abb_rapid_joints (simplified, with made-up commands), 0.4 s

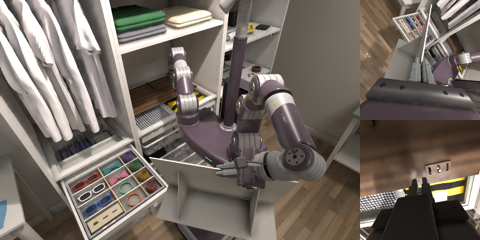R joints 119 51 7 66 0 50 -28, -203 -665 139, -5 -8 -100, -100 1 5, 14. L joints 50 -11 34 77 -138 -106 -87, 324 282 462, 23 -72 -65, -70 -59 40, 7. Torso joints 800. Base. Camera 639 511 959, -47 -62 -63, -78 62 -4
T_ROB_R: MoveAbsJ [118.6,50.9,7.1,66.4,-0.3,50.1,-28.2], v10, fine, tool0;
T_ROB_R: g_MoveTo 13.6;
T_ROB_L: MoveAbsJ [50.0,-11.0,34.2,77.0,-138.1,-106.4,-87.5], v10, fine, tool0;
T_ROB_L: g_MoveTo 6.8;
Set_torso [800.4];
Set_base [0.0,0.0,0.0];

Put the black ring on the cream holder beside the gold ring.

T_ROB_R: MoveAbsJ [118.2,49.5,7.6,67.9,-0.6,49.2,-27.6], v150, fine, tool0;
T_ROB_L: MoveAbsJ [49.5,-9.5,34.0,75.8,-137.9,-106.3,-87.0], v150, fine, tool0;
T_ROB_L: g_MoveTo 0.0;
Set_base [-43.3,-23.9,-0.2];
